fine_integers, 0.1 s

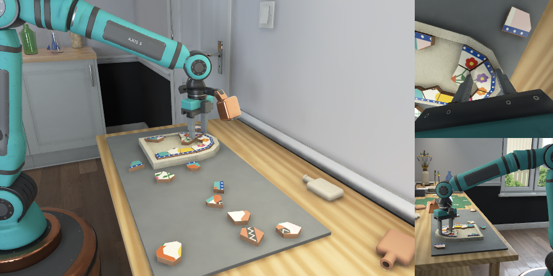R 554 -395 827, 0 0 -100, 100 6 0, 51. Camera -158 -1074 1204, 69 62 -38, 67 -75 0
55404,-39546,82670,21510,22842,24,5143

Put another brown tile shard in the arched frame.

55350,-39617,82718,21421,22946,25,6643
